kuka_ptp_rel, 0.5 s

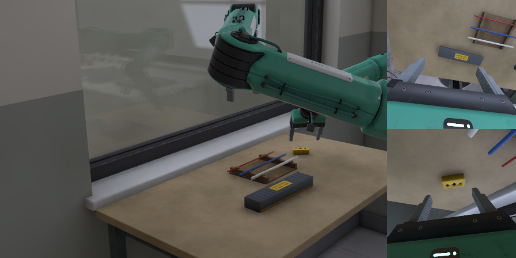R joints 92 39 -105 106 -121 90 -64, 632 -247 72, 35 -38 -86, 73 69 -1, 85. L joints 115 38 -95 96 110 -98 59, 580 180 315, 0 0 -100, 0 -100 0, 110. Torso joints 532. Base. Camera -266 1308 626, 65 -70 -28, -74 -67 -3

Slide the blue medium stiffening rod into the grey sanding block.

R: PTP_REL {A1 -0.79, A2 -0.94, A3 -0.51, A4 -1.51, A5 -1.42, A6 0.19, A7 1.98}
L: PTP_REL {A1 -0.01, A2 -0.02, A3 -0.01, A4 -0.05, A5 0.00, A6 0.00, A7 -0.03}
